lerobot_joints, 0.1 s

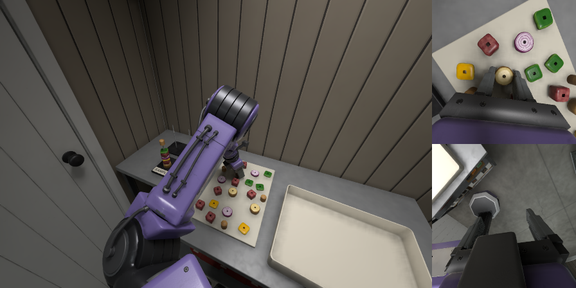R joints 170 75 46 105 43 164 135, 374 -403 356, 0 0 -100, 0 -100 0, 94. L joints 131 8 -34 100 81 -40 95, 519 472 33, 37 -6 -93, -16 -99 0, 39. Torso joints 749. Base. Head 55 36. Camera 100 71 620, 46 66 -59, 82 -58 0
{"right_j1.pos": 169.8, "right_j2.pos": 74.6, "right_j3.pos": 45.6, "right_j4.pos": 104.7, "right_j5.pos": 42.5, "right_j6.pos": 163.6, "right_j7.pos": 135.0, "right_grip.pos": 100, "left_j1.pos": 131.1, "left_j2.pos": 8.1, "left_j3.pos": -33.9, "left_j4.pos": 100.0, "left_j5.pos": 80.6, "left_j6.pos": -40.1, "left_j7.pos": 95.0, "left_grip.pos": 41, "t1.pos": 748.5, "forward.pos": 0.0, "left.pos": 0.0, "turn_left.pos": 0.0, "pan.pos": 54.8, "tilt.pos": 36.2}

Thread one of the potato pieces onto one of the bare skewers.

{"right_j1.pos": 170.0, "right_j2.pos": 74.7, "right_j3.pos": 45.5, "right_j4.pos": 104.7, "right_j5.pos": 42.4, "right_j6.pos": 163.7, "right_j7.pos": 134.9, "right_grip.pos": 100, "left_j1.pos": 133.2, "left_j2.pos": 6.7, "left_j3.pos": -35.2, "left_j4.pos": 100.8, "left_j5.pos": 79.1, "left_j6.pos": -42.0, "left_j7.pos": 97.7, "left_grip.pos": 38, "t1.pos": 748.5, "forward.pos": -0.1, "left.pos": 0.0, "turn_left.pos": 0.0, "pan.pos": 54.7, "tilt.pos": 36.2}
